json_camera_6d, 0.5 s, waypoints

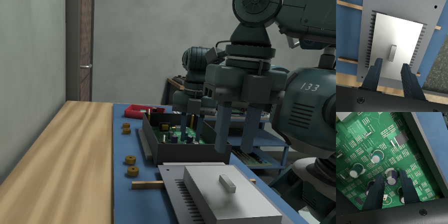R 61 69 681, -10 96 25, 99 12 -10, 28. L 105 51 398, -10 97 24, 97 4 23, 34. Base. Camera 272, 10 -96 -24
{"right": {"position": [0.061, 0.069, 0.681], "rotation": [0.123, -0.238, 0.963, 0.988, 0.122, -0.096], "gripper": 0.028}, "left": {"position": [0.105, 0.051, 0.398], "rotation": [-0.211, -0.254, 0.944, 0.973, 0.041, 0.228], "gripper": 0.034}, "base": [0.000, 0.000, 0.000]}

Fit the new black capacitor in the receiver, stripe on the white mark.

{"right": {"position": [0.064, 0.032, 0.679], "rotation": [0.293, -0.212, 0.932, 0.952, 0.160, -0.263], "gripper": 0.033}, "left": {"position": [0.105, 0.052, 0.398], "rotation": [-0.211, -0.254, 0.944, 0.973, 0.041, 0.228], "gripper": 0.034}, "base": [0.000, 0.000, 0.000]}
